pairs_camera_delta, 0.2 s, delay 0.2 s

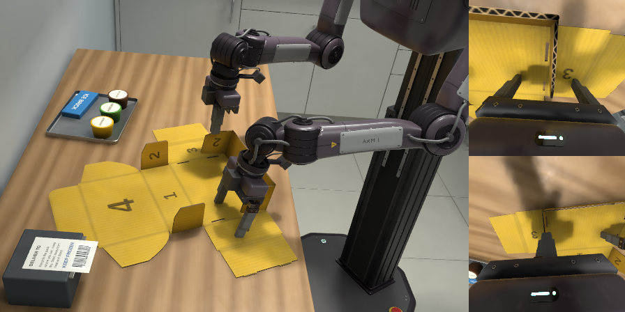R -47 -68 1275, -17 82 55, 40 57 -72, 0. L -10 130 1134, -35 82 45, 41 57 -72, 104. Base. Camera 784, 10 -81 -58

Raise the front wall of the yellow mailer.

R: position x=-16 y=+3 z=-3 rotation rx=+0.3 ry=+0.3 rz=-0.4 | L: position x=+6 y=+12 z=+11 rotation rx=-4.2 ry=-5.7 rz=+7.2 grip=+1 | base forward=+0 left=+0 turn_left=+0.0
